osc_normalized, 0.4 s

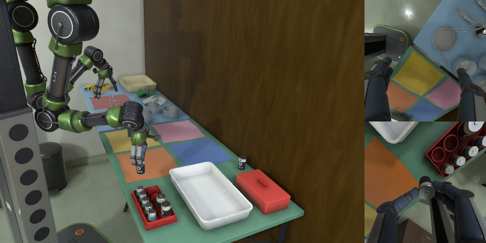R 217 -363 929, 0 0 -100, -87 -49 0, 24, tips 0 -20 144, 12 21 146, -12 22 146. L 462 203 1026, 0 0 -100, 98 17 0, 126, tips 0 75 145, 12 -74 147, -12 -74 147. Base. Camera -408 -1111 1523, 70 60 -40, 66 -75 3

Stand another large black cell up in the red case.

[-0.038, -0.215, 0.045, 0.005, 0.000, -0.383, 0.86, 0.000, 0.000, 0.000, 0.000, 0.000, 0.000, 0.000, 0.000, 0.000, 0.000, 0.000, 0.000, 0.000, 0.000, 0.000, -1.00, 0.000, 0.000, 0.000, 0.000, 0.000, 0.000, 0.000, 0.000, 0.000, 0.000, 0.000, 0.000]
